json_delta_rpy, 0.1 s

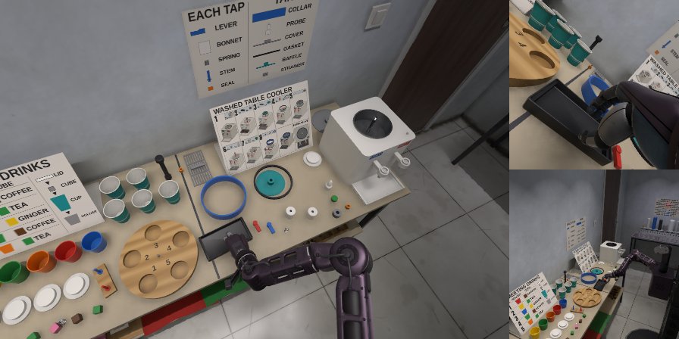R 556 -89 65, 30 2 -95, 95 7 30, 27, tips 13 20 105, 20 59 105, 5 59 105, -8 34 55, -18 32 50. Base. Camera 289 -35 988, 48 -24 -85, -41 -91 2

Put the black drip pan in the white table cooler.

{"arm": {"position": {"x": -0.1, "y": -0.3, "z": -10.4}}}
